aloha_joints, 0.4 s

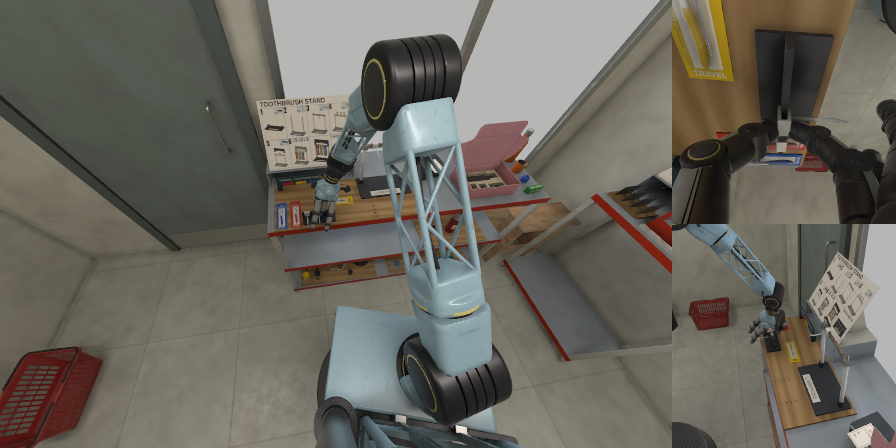R joints -25 42 0 104 36 38 159, 619 381 67, -13 34 -93, -96 -29 3, 7, tips 0 -17 175, 30 101 173, 0 13 177, -30 101 174. Torso joints 542. Base. Camera 12 213 842, 57 8 -82, 14 -99 0
[-0.443, 0.735, 0.006, 1.815, 0.635, 0.658, 2.777, 0.04, 0.000, -0.017, 0.175, 0.030, 0.101, 0.173, 0.000, 0.013, 0.177, -0.030, 0.101, 0.174, 0.542, 0.000, 0.000, 0.000]

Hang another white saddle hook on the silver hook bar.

[-0.448, 0.688, -0.017, 1.806, 0.610, 0.718, 2.797, 0.00, 0.000, -0.002, 0.169, 0.030, 0.095, 0.176, 0.000, -0.011, 0.166, -0.030, 0.094, 0.177, 0.542, 0.000, 0.000, 0.000]
